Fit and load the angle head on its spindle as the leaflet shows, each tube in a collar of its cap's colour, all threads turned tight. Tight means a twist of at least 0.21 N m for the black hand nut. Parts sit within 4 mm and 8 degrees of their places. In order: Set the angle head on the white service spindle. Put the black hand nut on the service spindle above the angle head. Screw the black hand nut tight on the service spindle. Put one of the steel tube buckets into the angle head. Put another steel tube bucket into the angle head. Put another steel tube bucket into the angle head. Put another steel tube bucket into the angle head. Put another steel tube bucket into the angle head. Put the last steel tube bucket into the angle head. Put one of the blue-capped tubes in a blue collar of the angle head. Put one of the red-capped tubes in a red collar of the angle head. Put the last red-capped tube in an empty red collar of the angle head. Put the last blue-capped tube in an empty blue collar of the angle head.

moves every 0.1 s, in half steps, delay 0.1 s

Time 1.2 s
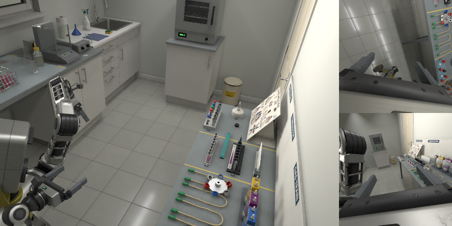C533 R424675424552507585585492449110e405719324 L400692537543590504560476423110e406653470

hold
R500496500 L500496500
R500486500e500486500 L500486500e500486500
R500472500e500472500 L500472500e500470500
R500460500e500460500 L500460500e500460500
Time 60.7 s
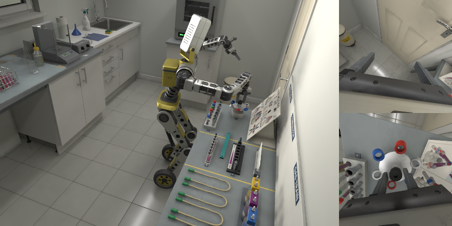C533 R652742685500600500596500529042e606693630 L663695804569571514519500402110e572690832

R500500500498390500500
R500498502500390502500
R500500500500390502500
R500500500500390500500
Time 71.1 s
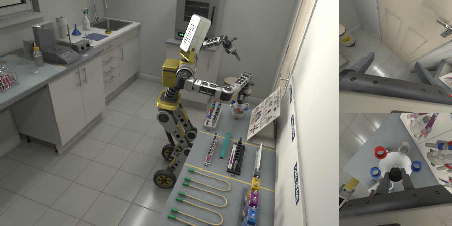C533 R652743685500600500553500415030e606695630 L663695804569571514519500402110e572690832

R498500500498580500500
R498500500498552500500
R498500500498538500500
R498500500498536500500
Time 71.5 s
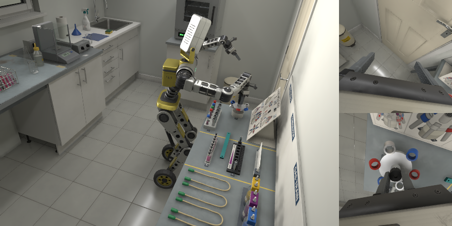C533 R652743685500600500512500401030e606696630 L663695804569571514519500402110e572690832

R498500500498536500500
R498500500498536500500
R498500500498536500500
R498500500498536500500
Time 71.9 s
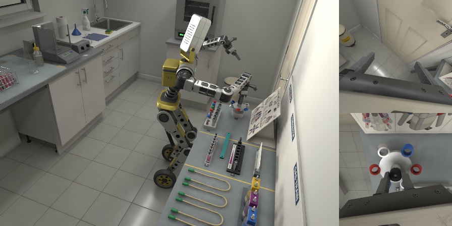C533 R652743685500600500484500401030e606697631 L663695804569571514519500402110e572690832

R498500500498536500500
R498500500498536500500
R498500500498536500500
R498500500498536500500
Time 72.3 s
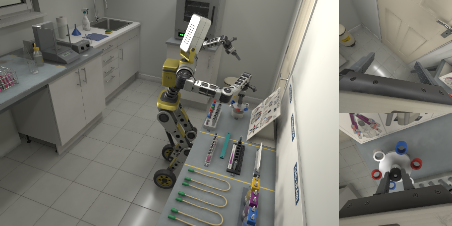C533 R652743685500600500457500410030e606698631 L663695804569571514519500402110e572690832

R498500500498536500500
R498500500498534500500
R498500500498534500500
R498500500498536500500
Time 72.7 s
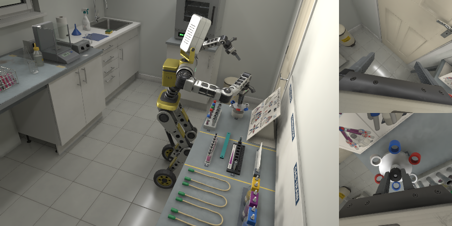C533 R652743685500600500434500425030e606698631 L663695804569571514519500402110e572690832

R498500500498536500500
R498500500498542500500
R498500500498568500500
R498500500498594500500e500514508
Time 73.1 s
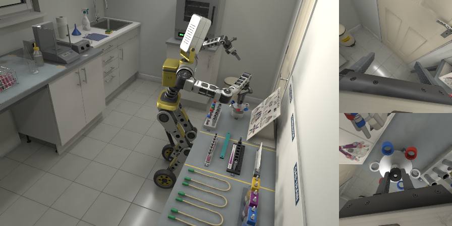C533 R652743685500600500413500450030e606699631 L663695804569571514519500402110e572690832

R500500500500606500500
R500500500500602500512
R500500500500564502500
R500500500500522502500
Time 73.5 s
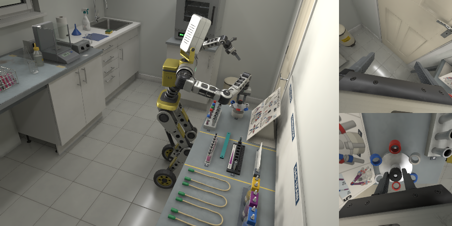C533 R652743685500600500402500521042e605702632 L663695804569571514519500402110e572690832

hold
hold
hold
R500500500500492500500
R500500500500454500500
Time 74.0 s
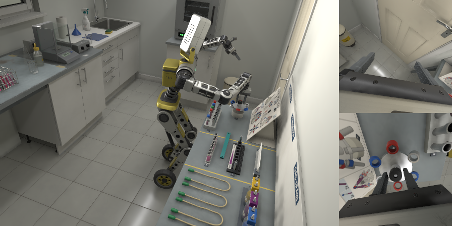C533 R652743685500600500403500525042e605702632 L663695804569571514519500402110e572690832

R500500500500412500500
R500498500500394500500
R500498500500390500500
R500500500500390500500
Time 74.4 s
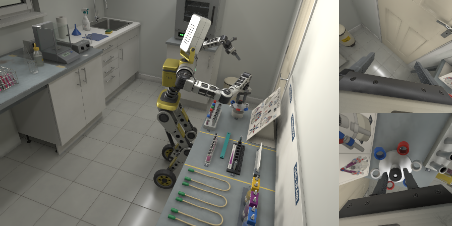C533 R652743685500600500408499461042e606699632 L663695804569571514519500402110e572690832

R500500500500396500500
R500500500500422500500
R500500500500448500500
R500500500500460500500
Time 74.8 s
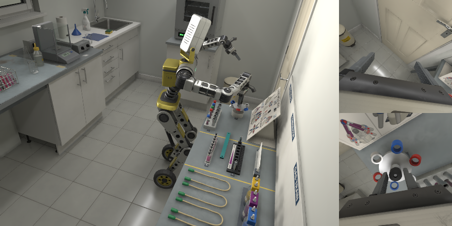C533 R652743685500600499449499414042e606698631 L663695804569571514519500402110e572690832

R500500500500464500500
R500500500500466500500
R500500500500460500500
R500500500500432500500
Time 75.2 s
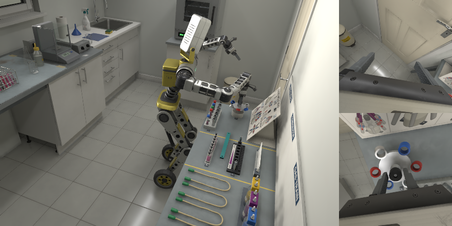C533 R652743685500600499476499403042e606697631 L663695804569571514519500402110e572690832

R500500500502410500500
R500500500502424500500
R500500500500450500500
R500500500500462500500
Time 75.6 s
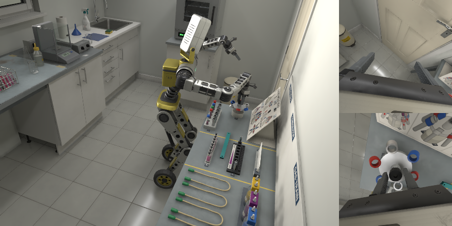C533 R652743685500600500534500406042e606695630 L663695804569571514519500402110e572690832

R500500500500464500500
R500500500500464500500
R500500500500460500500
R500500500500434500500
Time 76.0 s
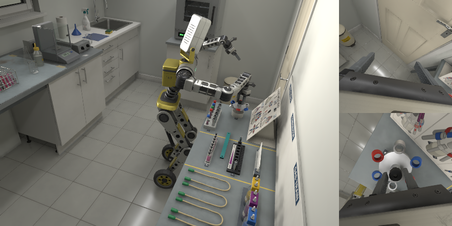C533 R652743685500600500556500417042e606695630 L663695804569571514519500402110e572690832

R500500500500410500500
R500500500500424500500
R500500500500450500500
R500500500500460500500
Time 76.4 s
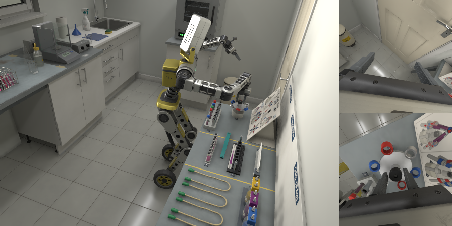C533 R652743685500600500591500459042e606694630 L663695804569571514519500402110e572690832

R500500500500464500500
R500500500500464500500
R500500500500460500500
R500500500500434500500
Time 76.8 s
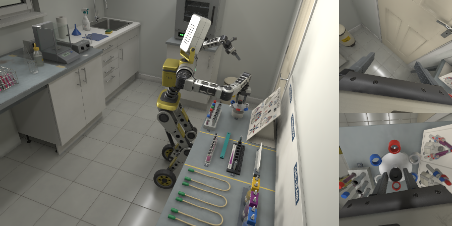C533 R652743685500600500599500487042e606693630 L663695804569571514519500402110e572690832

R500500500500406500500
R500500500500392500500
R500500500500390500500
R500500500498390500500
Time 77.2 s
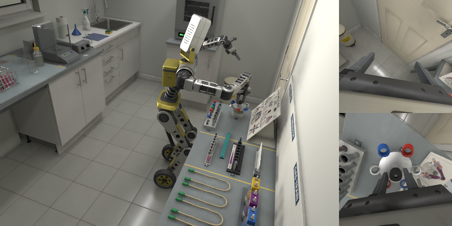C533 R652743685500600500587500549042e606692630 L663695804569571514519500402110e572690832

R500500500498390500500
R500500500500390502500
R500500500500390502500
R500500500500390500500
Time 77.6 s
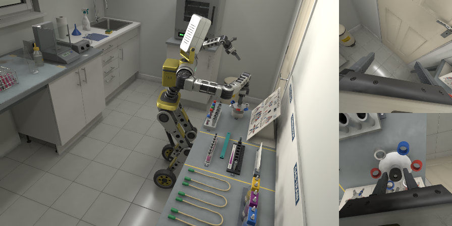C533 R652743685500600500522500598042e606691630 L663695804569571514519500402110e572690832

R500498500500398500500
R502498500500438500500
R502500500500478500500
hold
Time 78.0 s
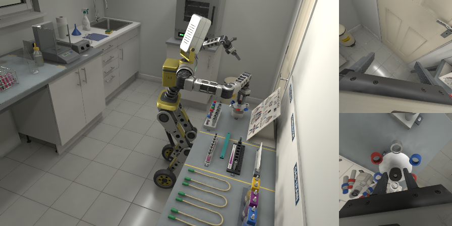C533 R652743685500600500455500589042e606690630 L663695804569571514519500402110e572690832

hold
R498500500500502500460
R498500500500500500460
R500500500500500500460
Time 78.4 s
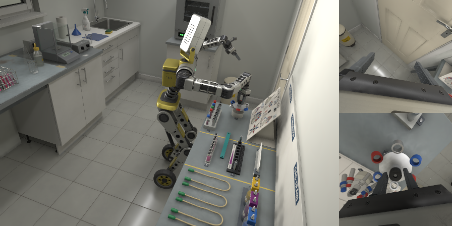C533 R652743685500600500454500589040e606690630 L663695804569571514519500402110e572690832

hold
R500500500500508500500e498508498
R500502500500542500500
R500502500500580500500
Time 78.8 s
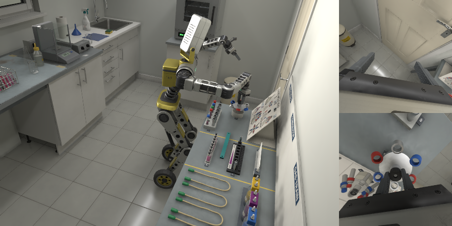C533 R652743685500600500456501590030e606691630 L663695804569571514519500402110e572691832

R500502500500596500500
R500502500500600500500
R500502500500600500500
R500502500500600500500
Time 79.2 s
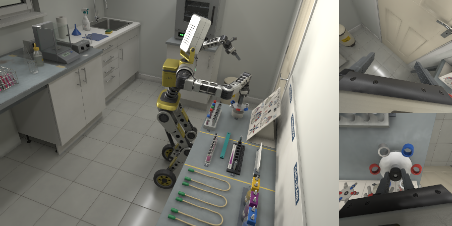C533 R652743685500600500521501598030e606692630 L663695804569571514519500402110e572690832

R500502500500600500500
R500502500500600498500
R500502500500600498500
R500502500500600500500
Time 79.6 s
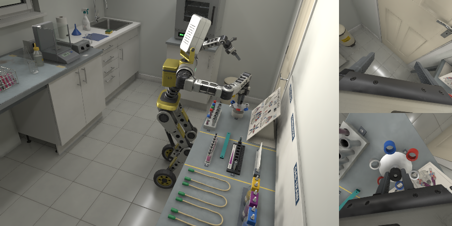C533 R652743685500600500583500556030e606692630 L663695804569571514519500402110e572691832

R500502500500600500500
R500502500500600500500
R500502500500600498500e498514500
R500502500500600498500
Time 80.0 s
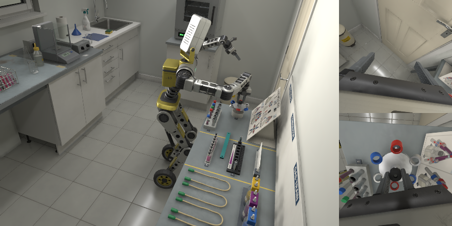C533 R652743685500600500597500474030e606694630 L663695804569571514519500402110e572690832

R500502500500600500500
R500502500500600500500
R498502500500600498500
R498502500498600500500
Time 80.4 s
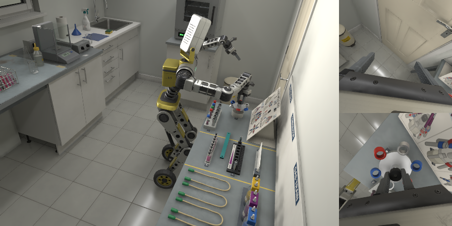C533 R652743685500600500560500420030e606696631 L663695804569571514519500402110e572690832

R498502500498600500500
R498502500500596500500
R498502500500578500500
R498502500498558500500
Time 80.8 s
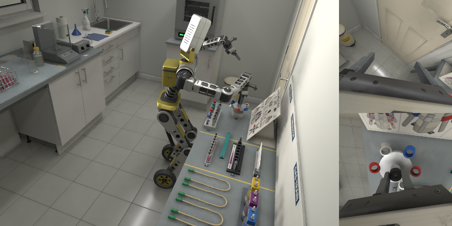C533 R652743685500600500489500401030e606697631 L663695804569571514519500402110e572690832

R498502500498550500500
R500502500500548500500
R500502500500550500500
R500502500500550500500
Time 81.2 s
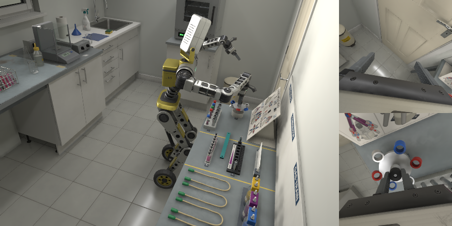C533 R652743685500600500451500413030e606698631 L663695804569571514519500402110e572690832

R500502500500540500500
R502500498500528500500
R502500498500522500500
R500500498500522500500
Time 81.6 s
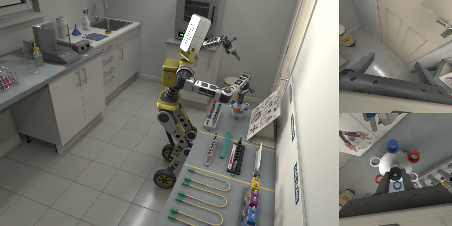C533 R652743685500600500429500429031e606698631 L663695804569571514519500402110e572690832

R500500498500520500500
R500500498500520500500
R500500498500520500500
R500500500500518500500
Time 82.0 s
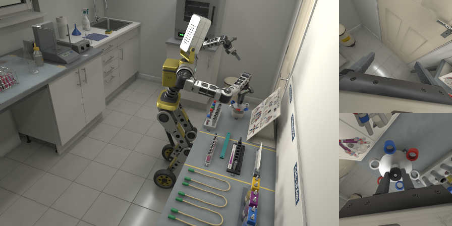C533 R652743685500600500421500438031e606699631 L663695804569571514519500402110e572690832

R500500500500518500500
R500500500500518500500
R500500500500518500500
R500500500500518500500
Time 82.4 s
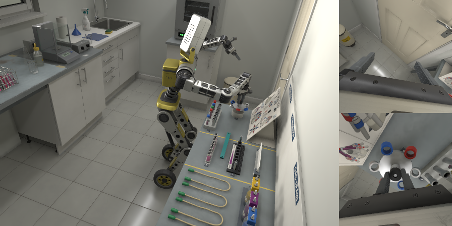C533 R652743685500600500414500449031e606699631 L663695804569571514519500402110e572690832

hold
hold
R500500498500504500512
hold
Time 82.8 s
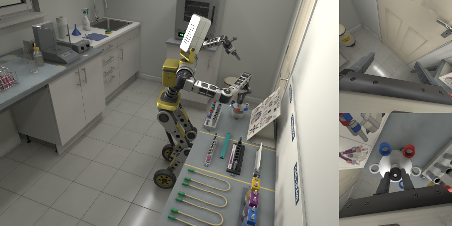C533 R652743685500600500411500454030e606699631 L663695804569571514519500402110e572690832

hold
hold
hold
hold
L496514500500502500460
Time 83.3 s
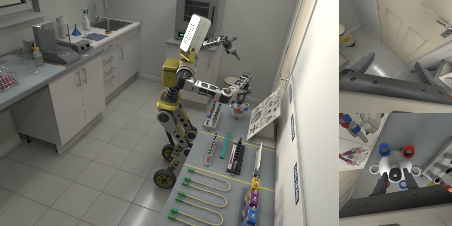C533 R652743685500600500410500456042e606699631 L663695804569571514519500402110e572690832

R500498502 L492532498500504502460
R500486502 L486558494502508504460
R500468496 L478578487504514506464
R495444480496498498500e500460482 L471588475504518506500
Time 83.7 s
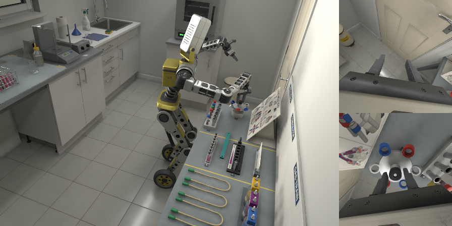C533 R652742685500600500410500456042e606699631 L661702804569572511516501401055e570697832

R489428460494496496500e493432458 L467590463504520508500
R482432435492494494500e486428440 L463584447506522510500
R474444415490494494500e468436423 L462574433506526512500
R472454405488494492500e460440423 L462558419506528512500
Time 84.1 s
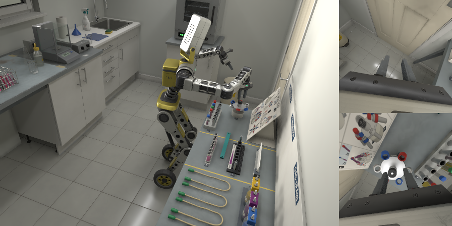C533 R650728677504600496412501453042e604686623 L654722796565576504501505400034e564711829

R474462409488492492500e454454427 L464542419504526510500
R483478444492496496500 L477522449502516506500
R494494482 L492506484e508508494
Le506526488
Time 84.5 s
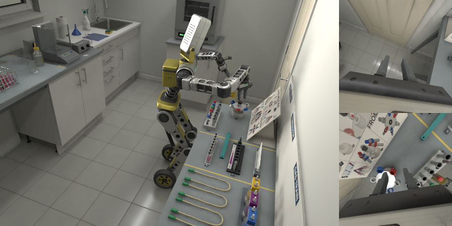C533 R645720659510599489414503449042e596677609 L647731780560580496483508402034e564710830

R495496480496498498522 L495504480500506504500e516526488
R482482437490494494500 L480508437504518508500e536488499
R476476413488492490500 L470508413506526510500e550448509
R478480421490492490500 L472506423506524510500e552442507
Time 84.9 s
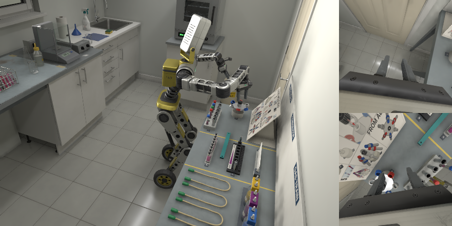C533 R642718650513598484415503447064e589675601 L644733771556582492473508404034e571708829

R480484433490494494500 L478504437504520510500e550490491
R480484433488494494500 L478502435502520510500e557546465
R476482417486492490500 L472502417504524510500e576566444
R473480403484490488500 L469500403506530512500e592558428
